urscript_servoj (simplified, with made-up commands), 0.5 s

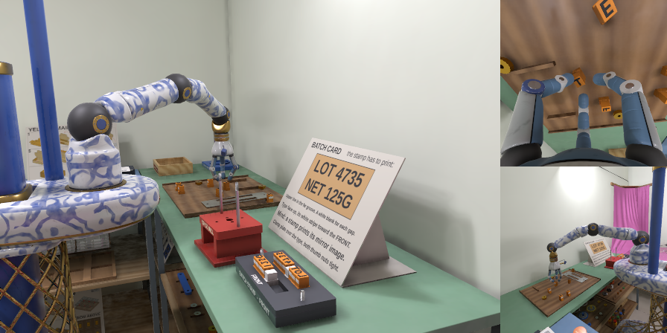R joints -33 70 22 49 -23 64 -88, 532 421 65, 1 0 -100, -76 65 0, 35, tips 0 -26 146, 22 13 147, -22 13 147. Torso joints 579. Base. Camera 102 -1217 422, 31 93 -18, 95 -32 -3
servoj([-0.5773, 1.2163, 0.3832, 0.8517, -0.4026, 1.1256, -1.5326])
rq_move(192)
set_thumb([0.000, -0.026, 0.146])
set_index([0.022, 0.013, 0.147])
set_middle([-0.022, 0.013, 0.147])
set_torso([0.579])
set_base([0.000, 0.000, 0.0000])

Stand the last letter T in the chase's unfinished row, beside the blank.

servoj([-0.5836, 1.2679, 0.3748, 0.8250, -0.4068, 1.0986, -1.5277])
set_index([0.022, 0.013, 0.146])
set_base([0.000, 0.000, -0.0001])
